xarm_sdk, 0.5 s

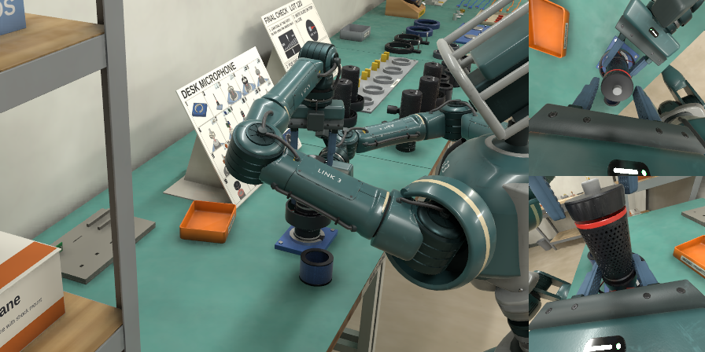R 405 74 97, -28 92 -26, 96 29 0, 53. L 404 78 195, 0 0 -100, -76 -65 0, 61. Base. Camera -403 1163 795, 59 -68 -43, -75 -66 3
right.set_servo_cartesian([405.4, 74.2, 97.3, 179.9, -75.2, 107.1])
right.set_gripper_position(411)
left.set_servo_cartesian([404.5, 77.7, 195.1, 179.9, 0.2, -49.7])
left.set_gripper_position(471)
base.move(0.0, 0.0, 0.0)

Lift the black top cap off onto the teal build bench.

right.set_servo_cartesian([405.4, 73.9, 97.3, 179.7, -75.2, 107.3])
right.set_gripper_position(337)
left.set_servo_cartesian([404.5, 77.7, 195.1, 179.9, 0.3, -61.4])
left.set_gripper_position(162)
base.move(-0.2, 0.1, 0.0)
